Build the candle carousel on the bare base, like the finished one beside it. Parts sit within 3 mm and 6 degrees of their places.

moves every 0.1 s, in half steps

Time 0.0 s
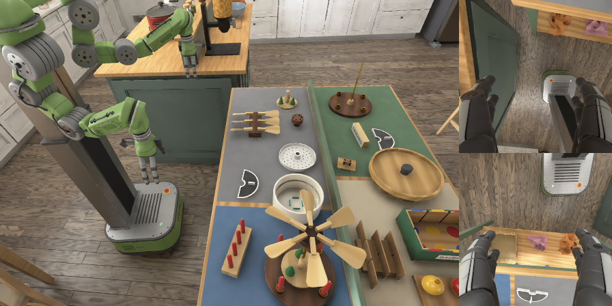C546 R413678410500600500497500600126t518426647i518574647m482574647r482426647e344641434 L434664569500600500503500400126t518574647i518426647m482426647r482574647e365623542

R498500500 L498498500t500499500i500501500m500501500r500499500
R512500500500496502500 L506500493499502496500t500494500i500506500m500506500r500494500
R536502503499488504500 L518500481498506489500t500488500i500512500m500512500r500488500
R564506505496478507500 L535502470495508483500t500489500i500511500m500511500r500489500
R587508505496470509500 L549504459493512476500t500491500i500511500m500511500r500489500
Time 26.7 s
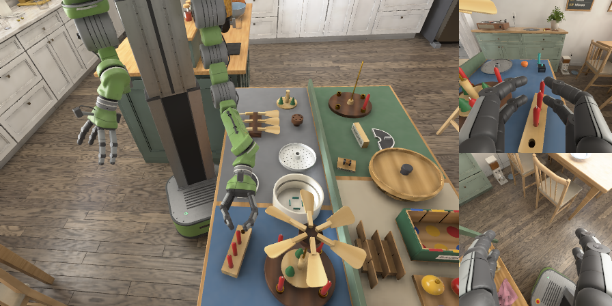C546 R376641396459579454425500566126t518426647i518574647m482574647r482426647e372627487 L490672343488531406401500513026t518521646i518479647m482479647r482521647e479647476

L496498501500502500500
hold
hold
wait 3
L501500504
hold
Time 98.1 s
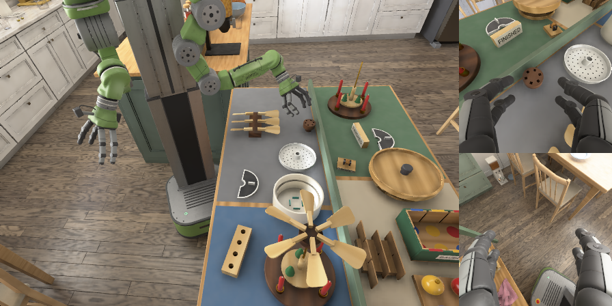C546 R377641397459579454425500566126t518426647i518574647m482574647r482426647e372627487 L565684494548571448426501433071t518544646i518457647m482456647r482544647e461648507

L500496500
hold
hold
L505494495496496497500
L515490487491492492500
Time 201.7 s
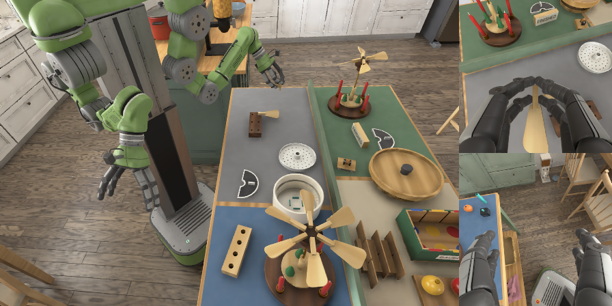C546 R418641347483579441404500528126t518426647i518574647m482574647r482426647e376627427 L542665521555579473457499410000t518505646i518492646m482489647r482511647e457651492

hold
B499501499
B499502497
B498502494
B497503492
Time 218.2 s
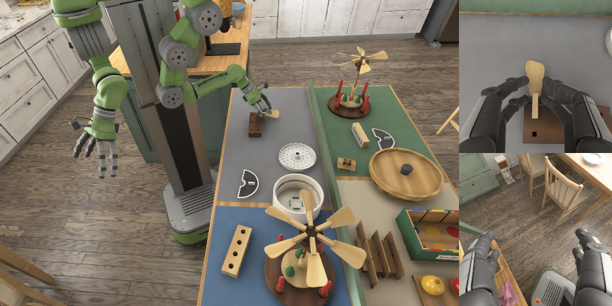C546 R381641382463579451421500561126t518426647i518574647m482574647r482426647e370627472 L527696510556583495491500400020t518518646i518482647m482482647r482518647e423644479

Lt500495500i500505500m500505500r500495500
Li500505500m500505500r500495500
Lt500495500i500505500m500505500r500494500
Lt500495500i500505500m500505500r500494500
Lt500495500i500505500m500505500r500494500
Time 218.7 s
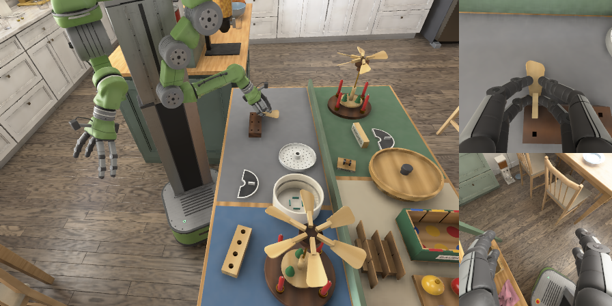C546 R381641382463579451421500561126t518426647i518574647m482574647r482426647e370627472 L527696510556583495491500400005t518510646i518489647m482488647r482512647e423644479

Lt500495500i500506500m500500499r500499499
Lt500495500i500506500m500500499
Lt500499500i500502499m500504499r500495498
Lt500497498i500505497m500510497r500490497
Lt500494496i500510494m500514495r500485495
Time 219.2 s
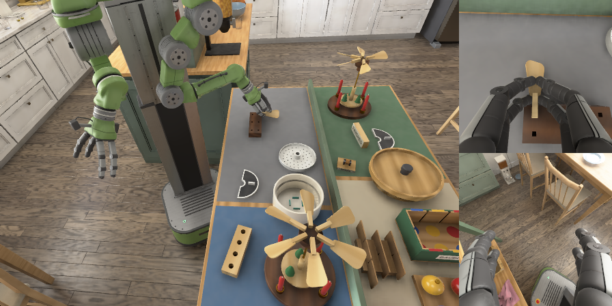C546 R381641382463579451421500561126t518426647i518574647m482574647r482426647e370627472 L527696510556583495491500400000t518506646i518494646m482489647r482511647e423644479

Li500510495m500514494r500485494
Lt500499499i500503498m500507497r500492497
L500498500i500502499m500507498r500493497
L500482500
L500460502i500503499
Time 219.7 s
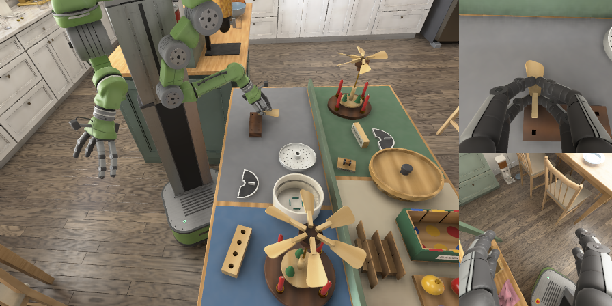C546 R381641382463579451421500561126t518426647i518574647m482574647r482426647e370627472 L527694510556583495491500400000t518507646i518494646m482488647r482511647e423644479

L502438502
L506424501m500507497
L524418501500504500500
L547418499500510502500
L567426501500514502500
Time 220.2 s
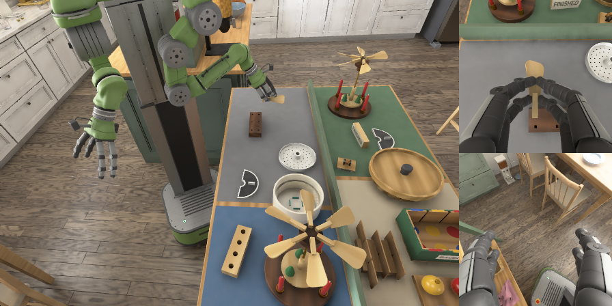C546 R380641382463579451421500561126t518426647i518574647m482574647r482426647e370627472 L534672510556583493486501401000t518507646i518494646m482489647r482511647e430645485

L581432502500516500500e611532557
L586436501500516500500
L584436501502516500500
L582438500502516502500
L582438498502516502500
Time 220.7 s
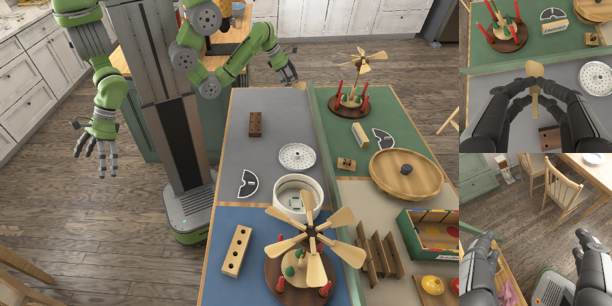C546 R381641382463579451421500561126t518426647i518574647m482574647r482426647e370627472 L557655510553584485471501404000t518507646i518494646m482489647r482511647e462648499

L584440497502516500500
L586442497502518500500
L588444498502516502500
L588446498502516502500e605456524
L589448496502516500500
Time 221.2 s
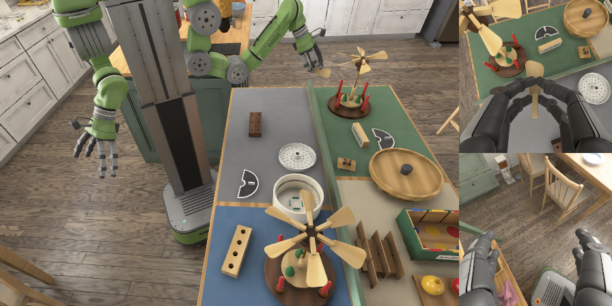C546 R381641382463579451421500561126t518426647i518574647m482574647r482426647e370627472 L582639509548585479456502410000t518507646i518494646m482489647r482511647e492637507

L590448498502516500500
L590450500500516500500
L591456502500516498500
L595466507497514493500
L598474512494514491500e577466524
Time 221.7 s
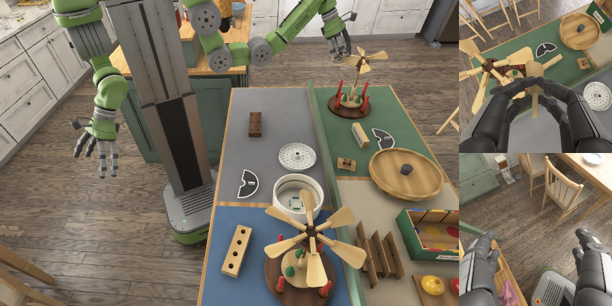C546 R381641382463579451421500561126t518426647i518574647m482574647r482426647e370627472 L608628510544585471443502418000t518507646i518494646m482489647r482511647e517621513

Re501504496 L598484518493514486500e572474527
L600492522491514484500
L599494524491514484500
L597498526489512482500
L591502523489512482500
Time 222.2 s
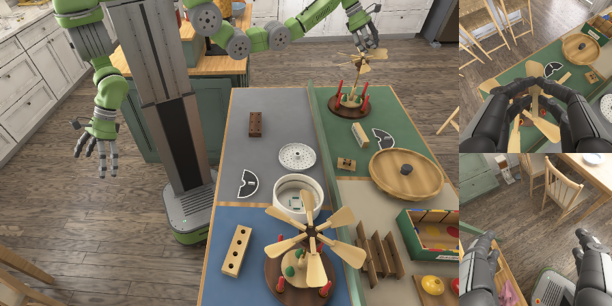C546 R381641382463579451421500561126t518426647i518574647m482574647r482426647e370628472 L636625515549576457432502427000t518507646i518494646m482489647r482511647e535609521

L579512522493510484500
L548528516
L515544507499500496500
L500538502
L498522502
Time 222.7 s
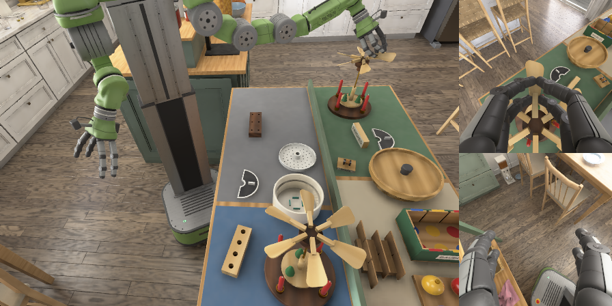C546 R381641382462579451421500561126t518426647i518574647m482574647r482426647e370628472 L645632517550572453429503429000t518507646i518494646m482489647r482511647e541603524

L496510501
hold
L498500502
hold
hold
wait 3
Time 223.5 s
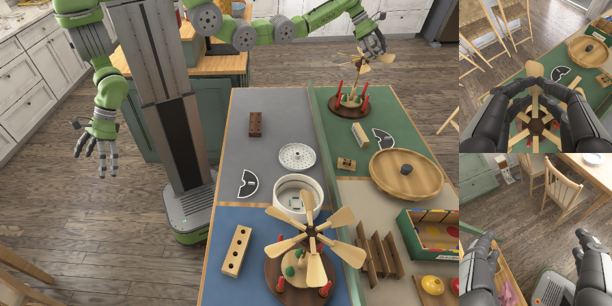C546 R381641382462579451421500561126t518426647i518574647m482574647r482426647e370628472 L645634517551572453429504429000t518507646i518494646m482489647r482511647e541605524

L494496499
L492496498
hold
hold
L498498502496502501500
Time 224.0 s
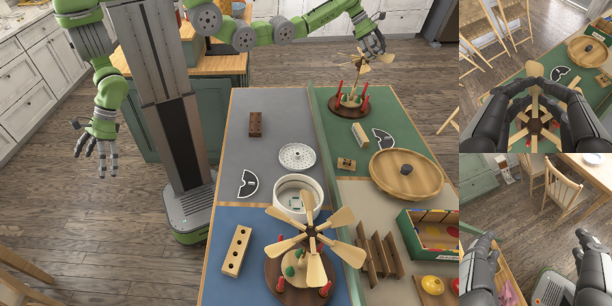C546 R381641382462579451421500561126t518426647i518574647m482574647r482426647e370628472 L644633517551572453429503429000t518507646i518494646m482489647r482511647e540605524

L497498504493502505500
hold
L496496501496502501500
hold
L496498501500500502500
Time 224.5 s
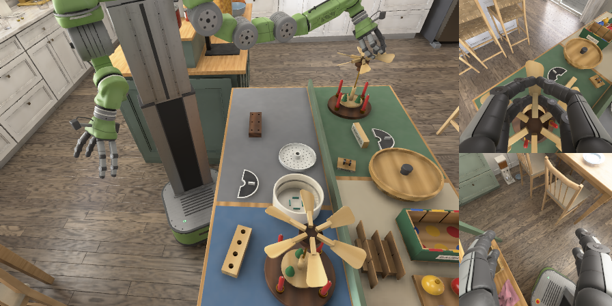C546 R381641382462579451421500561126t518426647i518574647m482574647r482426647e370628472 L644633517548571449428499430000t518507646i518494646m482489647r482511647e541602525

hold
hold
hold
L498502502
L498506502
L498506500
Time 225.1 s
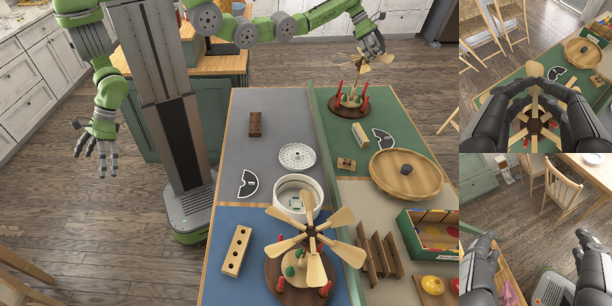C546 R381641382462579451421500561126t518426647i518574647m482574647r482426647e370628472 L644634517548572449428499430000t518507646i518494646m482489647r482511647e541602525

L496506499
L496506499
L496506501
L496504501
hold
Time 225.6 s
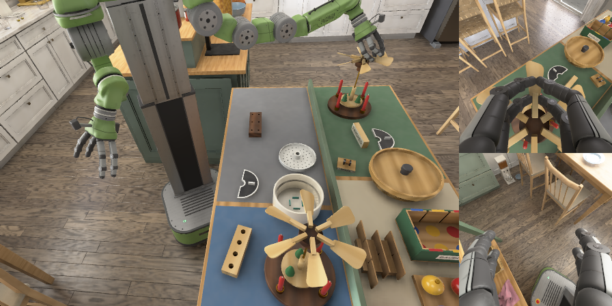C546 R381641382462579451421500561126t518426647i518574647m482574647r482426647e370628472 L644636517548572449428498430000t518507646i518494646m482489647r482511647e541603525

L498500500
hold
hold
hold
L496502499
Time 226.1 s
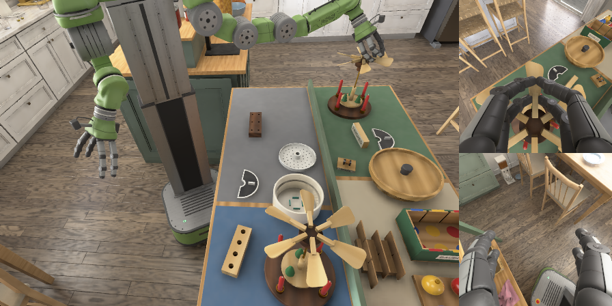C546 R381641382462579451421500561126t518426647i518574647m482574647r482426647e370628472 L644637517548572449428499430000t518507646i518494646m482489647r482511647e541603525

L498510500
L498514500
L498512500
L496508499
hold
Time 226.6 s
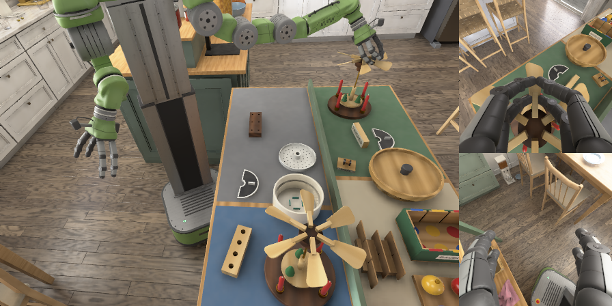C546 R381641382462579451421500561126t518426647i518574647m482574647r482426647e370628472 L644640517548572449428499430000t518507646i518494646m482489647r482511647e541604525

hold
hold
L494498499498506498500
L494498499498510498500
L494498501500508500500
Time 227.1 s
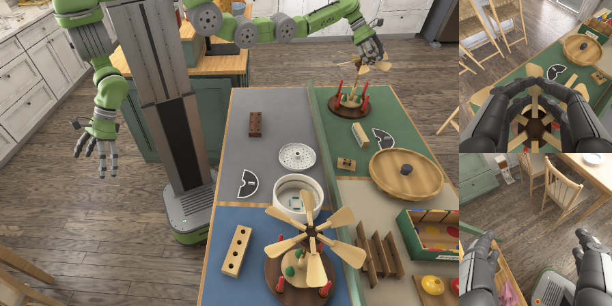C546 R381641382462579451421500561126t518426647i518574647m482574647r482426647e370628472 L644640516546571447425499434000t518507646i518494646m482488647r482511647e542603526

L494498499500506500500
hold
hold
hold
Lt500499500i500502499m500506498r500494498
Lt500503500i500497500m500502498r500498498
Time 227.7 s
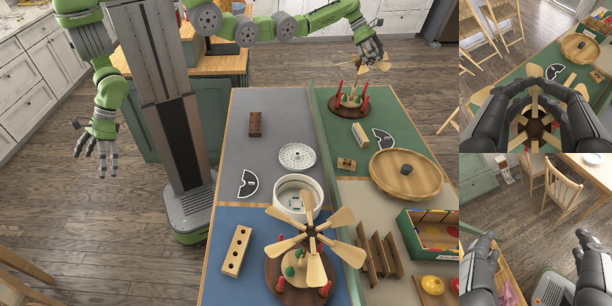C546 R381641382462579451421500561126t518426647i518574647m482574647r482426647e370628472 L644640516545571446424499435000t518507646i518494646m482488647r482511647e542602526

Lt500507501i500492501m500498499r500503499
Lt500508501i500491501m500496500r500505500
Lm500496500r500505500
Lr500503500
Lr500502500
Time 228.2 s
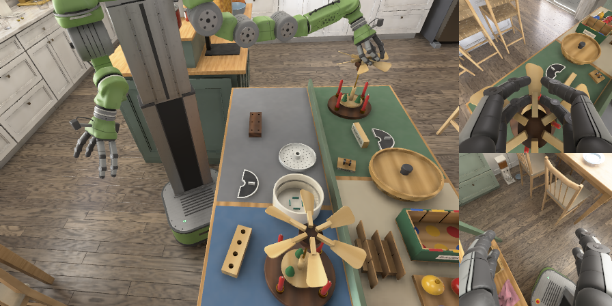C546 R381641382462579451421500561126t518426647i518574647m482574647r482426647e370628472 L644640516545571446424499435015t518516647i518484647m482484646r482515646e542602526

hold
L496486501
L496466501
L488448500
L474436499
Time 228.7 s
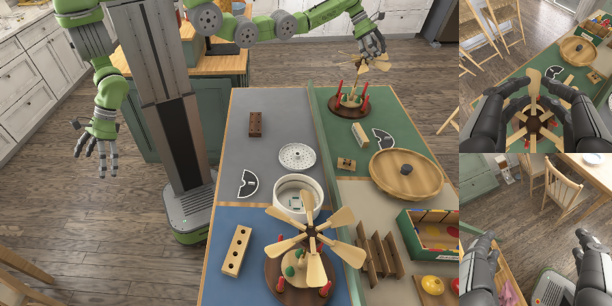C546 R381641382462579451421500561126t518426647i518574647m482574647r482426647e370628472 L642632516545571446424499435015t518516647i518484647m482484646r482516647e542601526

L462430498m500501500
L452428496500502500500e482508500
L442434494e478512500
L436446495e473518501
L427460495
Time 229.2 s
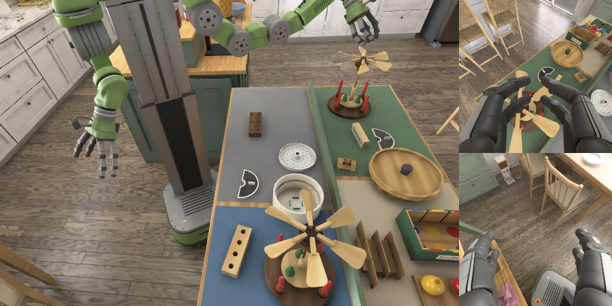C546 R381641382462579451421500561126t518426647i518574647m482574647r482426647e370627472 L628616515546571446424500435015t518516647i518484647m482485646r482516647e535605525

L418478493
L414488493
L414492493
L422492494
L436494495
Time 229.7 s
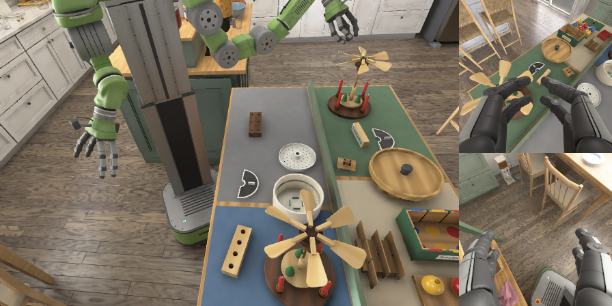C546 R381641382462579451421500561126t518426647i518574647m482574647r482426647e370627472 L606613513546571446424500435015t518516647i518484647m482485646r482516647e521614523

L456496495
L476498497
L488498500
L492498500
hold
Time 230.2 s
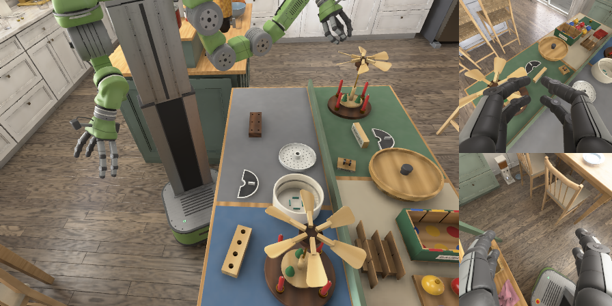C546 R381641382462579451421500561126t518426647i518574647m482574647r482426647e370627472 L601612513545571446424499435015t518516647i518484647m482485646r482516647e517615523

hold
hold
hold
hold
hold
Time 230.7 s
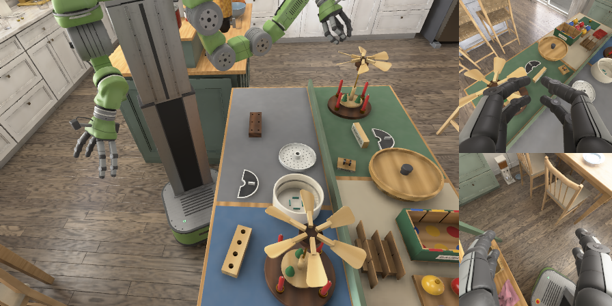C546 R381641382462579451421500561126t518426647i518574647m482574647r482426647e370627472 L601612513545571446424499436015t518516647i518484647m482485646r482516647e517615523

hold
hold
hold
hold
hold
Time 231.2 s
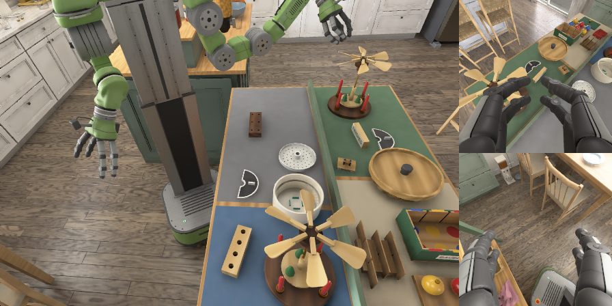C546 R381641382462579451421500561126t518426647i518574647m482574647r482426647e370627472 L601612513545571446424499436015t518516647i518484647m482485646r482516647e517615523

done
